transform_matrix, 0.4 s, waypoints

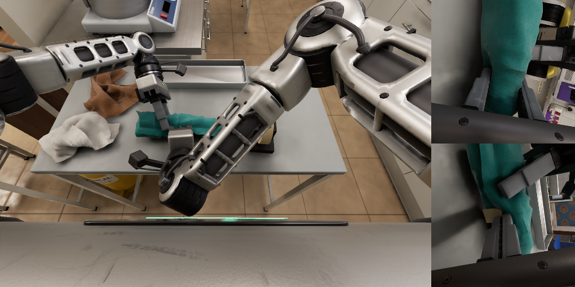R 345 86 853, 84 17 -52, 53 0 85, 1. L 374 131 847, -79 -31 -53, -56 -1 83, 33. Base. Head 0 62. Camera 104 0 1252, 47 0 -88, 0 -100 0
right matrix: -0.146 0.530 0.835 0.345 0.985 0.001 0.172 0.086 0.090 0.848 -0.522 0.853; gripper: 0.001
left matrix: 0.257 -0.560 -0.788 0.374 -0.952 -0.005 -0.306 0.131 0.168 0.828 -0.534 0.847; gripper: 0.033
base: 0.000 0.000 0.000
head: 0.002 1.083

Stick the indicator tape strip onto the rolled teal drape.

right matrix: -0.144 0.545 0.826 0.342 0.985 0.001 0.171 0.086 0.092 0.839 -0.537 0.855; gripper: 0.003
left matrix: 0.256 -0.560 -0.788 0.374 -0.952 -0.004 -0.307 0.131 0.169 0.829 -0.534 0.847; gripper: 0.031
head: 0.005 1.081
